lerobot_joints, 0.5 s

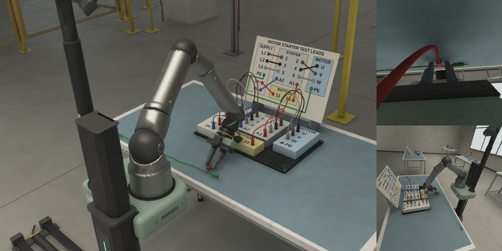R joints -23 52 -25 109 20 70 -17, 364 22 859, -71 -1 -71, 1 -100 0, 26. Torso joints 565. Base. Camera -710 -1002 1888, 60 63 -49, 70 -71 -7
{"j1.pos": -23.0, "j2.pos": 52.5, "j3.pos": -25.4, "j4.pos": 109.0, "j5.pos": 19.6, "j6.pos": 70.2, "j7.pos": -17.2, "grip.pos": 23, "t1.pos": 564.7, "forward.pos": 0.0, "left.pos": 0.0, "turn_left.pos": 0.0}

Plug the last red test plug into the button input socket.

{"j1.pos": -23.0, "j2.pos": 52.5, "j3.pos": -25.3, "j4.pos": 109.1, "j5.pos": 19.7, "j6.pos": 70.0, "j7.pos": -17.2, "grip.pos": 0, "t1.pos": 564.7, "forward.pos": 0.0, "left.pos": 0.1, "turn_left.pos": 0.0}
